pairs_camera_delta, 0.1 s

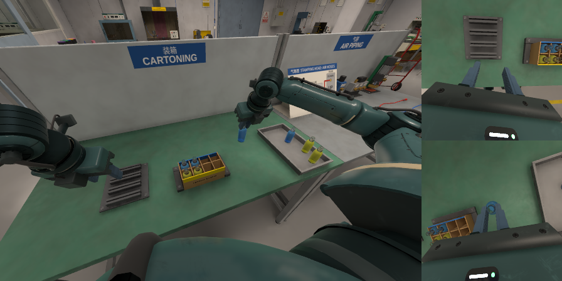R 132 -59 555, -10 43 90, 96 -19 20, 17. L -274 93 367, -5 48 87, 99 -10 11, 50. Base. Head -23 41. Camera 496, 0 -75 -66

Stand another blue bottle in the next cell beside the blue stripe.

R: position x=-47 y=+15 z=-23 rotation rx=+0.0 ry=-4.8 rz=-3.6 grip=-17 | L: position x=+0 y=+0 z=+0 | base forward=+0 left=+0 turn_left=+0.0 | head pan=+0.1 tilt=+0.0
